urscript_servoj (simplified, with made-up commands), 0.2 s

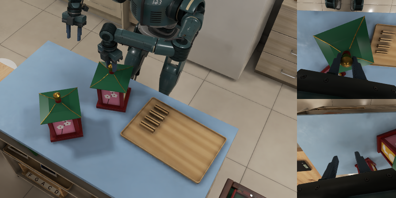R joints 99 75 -88 134 -95 82 -135, 386 -261 207, 33 9 -94, -24 97 0, 46. L joints 100 19 -86 87 -81 98 -120, 468 40 237, 0 0 -100, 16 99 0, 29. Torso joints 373. Base. Camera 1278 724 1355, -53 -31 -79, -54 84 3
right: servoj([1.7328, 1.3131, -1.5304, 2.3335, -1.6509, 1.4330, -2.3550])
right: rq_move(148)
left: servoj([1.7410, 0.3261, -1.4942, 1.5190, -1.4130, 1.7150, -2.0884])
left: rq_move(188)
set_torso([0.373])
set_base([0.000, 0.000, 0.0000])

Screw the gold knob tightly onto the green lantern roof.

right: servoj([1.7324, 1.3133, -1.5309, 2.3324, -1.6511, 1.4322, -2.3564])
left: servoj([1.7197, 0.3198, -1.4688, 1.5136, -1.4333, 1.7341, -2.5831])
left: rq_move(207)
set_base([0.000, 0.000, 0.0001])
